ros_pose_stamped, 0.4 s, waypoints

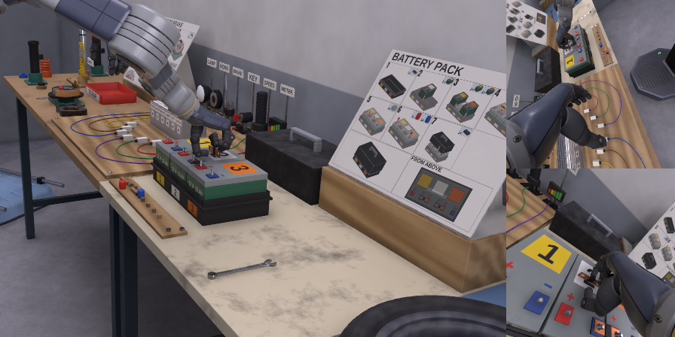R 545 -156 99, 14 -1 -99, 99 -7 14, 12, tips 17 27 106, 18 65 108, 6 43 69, -10 40 61, -21 40 55. L 420 270 252, -7 25 -97, -25 93 26, 85, tips 15 3 124, 21 -97 125, 4 -97 125, -12 -98 122, -27 -94 107. Base. Camera -91 -1344 534, 50 80 -32, 86 -51 6
right_pose: {position: {x: 0.5448, y: -0.1565, z: 0.0988}, orientation: {x: 0.731, y: 0.679, z: 0.045, w: 0.051}}
right_gripper: {position: 0.0121}
right_thumb: {thumb_x: 0.0172, thumb_y: 0.0273, thumb_z: 0.1065}
right_index: {index_x: 0.0177, index_y: 0.0654, index_z: 0.1076}
right_middle: {middle_x: 0.0063, middle_y: 0.0434, middle_z: 0.0688}
right_ring: {ring_x: -0.0098, ring_y: 0.0400, ring_z: 0.0608}
right_little: {little_x: -0.0213, little_y: 0.0396, little_z: 0.0547}
left_pose: {position: {x: 0.4202, y: 0.2699, z: 0.2515}, orientation: {x: 0.128, y: -0.983, z: -0.130, w: 0.017}}
left_gripper: {position: 0.0847}
left_thumb: {thumb_x: 0.0151, thumb_y: 0.0030, thumb_z: 0.1243}
left_index: {index_x: 0.0211, index_y: -0.0965, index_z: 0.1253}
left_middle: {middle_x: 0.0038, middle_y: -0.0970, middle_z: 0.1253}
left_ring: {ring_x: -0.0125, ring_y: -0.0976, ring_z: 0.1217}
left_little: {little_x: -0.0274, little_y: -0.0945, little_z: 0.1072}
base: {forward: 0.0000, left: 0.0000, turn_left: 0.000}

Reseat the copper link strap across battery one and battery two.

right_pose: {position: {x: 0.5397, y: -0.1556, z: 0.0993}, orientation: {x: 0.722, y: 0.692, z: 0.001, w: 0.003}}
right_gripper: {position: 0.0128}
right_thumb: {thumb_x: 0.0168, thumb_y: 0.0277, thumb_z: 0.1060}
right_index: {index_x: 0.0173, index_y: 0.0667, index_z: 0.1076}
right_middle: {middle_x: 0.0063, middle_y: 0.0434, middle_z: 0.0738}
right_ring: {ring_x: -0.0098, ring_y: 0.0400, ring_z: 0.0648}
right_little: {little_x: -0.0213, little_y: 0.0396, little_z: 0.0567}
left_pose: {position: {x: 0.4204, y: 0.2699, z: 0.2511}, orientation: {x: 0.128, y: -0.983, z: -0.129, w: 0.016}}
left_gripper: {position: 0.0852}
left_thumb: {thumb_x: 0.0152, thumb_y: 0.0034, thumb_z: 0.1236}
left_index: {index_x: 0.0212, index_y: -0.0967, index_z: 0.1252}
left_middle: {middle_x: 0.0037, middle_y: -0.0970, middle_z: 0.1250}
left_ring: {ring_x: -0.0124, ring_y: -0.0977, ring_z: 0.1216}
left_little: {little_x: -0.0282, little_y: -0.0974, little_z: 0.1058}
base: {forward: 0.0000, left: -0.0001, turn_left: 0.000}
